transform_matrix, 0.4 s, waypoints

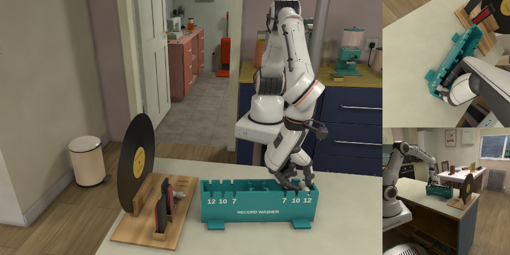R 569 268 956, -35 46 -82, 35 -74 -57, 6, tips 21 47 177, 22 87 178, 9 61 102, -14 59 90, -31 57 81. Base. Camera 1361 368 1491, -78 -47 -43, -51 86 -2
matrix: 0.866 0.354 -0.353 0.569 0.490 -0.743 0.457 0.268 -0.101 -0.568 -0.817 0.956; gripper: 0.006; thumb: 0.021 0.047 0.177; index: 0.022 0.087 0.178; middle: 0.009 0.061 0.102; ring: -0.014 0.059 0.090; little: -0.031 0.057 0.081
base: 0.000 0.000 0.000

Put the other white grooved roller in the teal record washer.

matrix: 0.863 0.365 -0.349 0.571 0.496 -0.742 0.451 0.266 -0.094 -0.562 -0.821 0.959; thumb: 0.021 0.046 0.177; index: 0.022 0.087 0.179; middle: 0.008 0.062 0.105; ring: -0.014 0.058 0.093; little: -0.031 0.057 0.084
base: 0.000 0.001 0.000
